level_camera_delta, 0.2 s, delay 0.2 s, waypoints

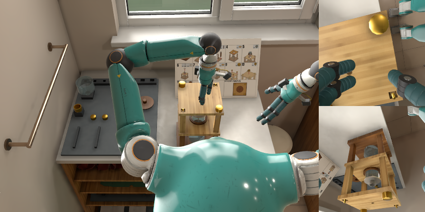R 354 838 764, -51 84 19, -35 1 -94, 126, tips 0 -75 146, 12 74 147, -12 74 147. L 137 833 811, -1 100 -1, -30 -1 -95, 41, tips 0 29 145, 12 -29 146, -12 -28 146. Base. Camera 1971, -3 74 68, 100 4 0

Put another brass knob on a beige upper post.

R499500500500500500500 L410513543499446501501t500500500i500500500m500500500 B500500500
